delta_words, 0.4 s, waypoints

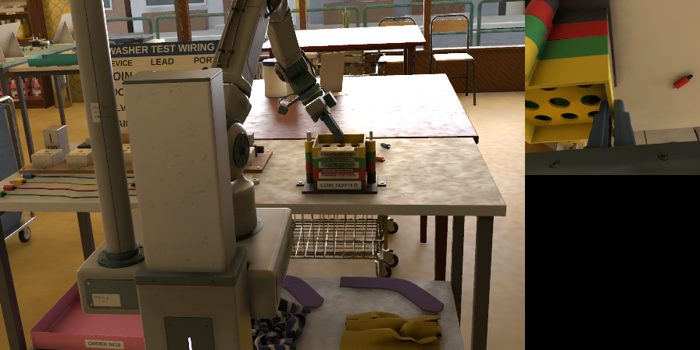R 179 442 1647, 53 84 -10, 18 0 98, 3. Camera 560, -2 31 95, 100 6 0

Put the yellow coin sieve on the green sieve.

R down 1 tipaway 0 open 23
